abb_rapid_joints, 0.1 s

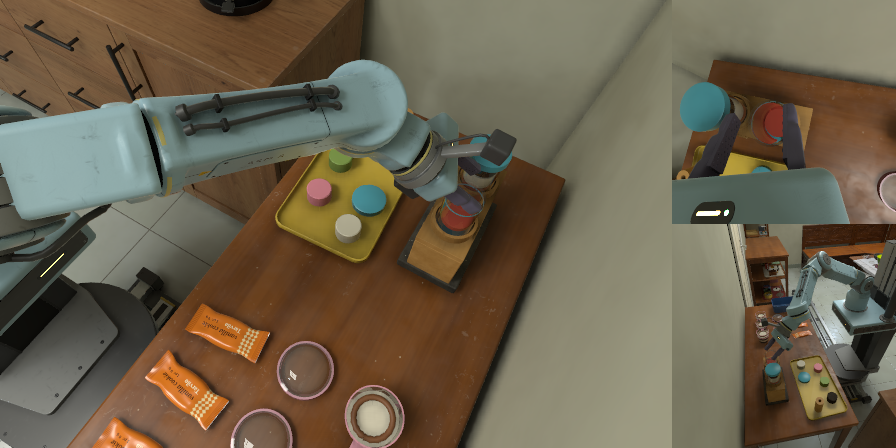R joints -16 60 49 67 -107 50 -122, 706 445 190, 71 26 -65, 36 -93 3, 50. Torso joints 499. Camera 705 91 661, -23 44 -87, 86 51 3
MoveAbsJ [-15.5,59.7,49.3,67.2,-107.0,49.6,-122.3], vmax, fine, tool0;
g_MoveTo 50.2;
Set_torso [499.4];

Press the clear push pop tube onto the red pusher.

MoveAbsJ [-15.6,59.7,49.3,67.2,-107.0,49.7,-122.4], vmax, fine, tool0;
g_MoveTo 56.1;
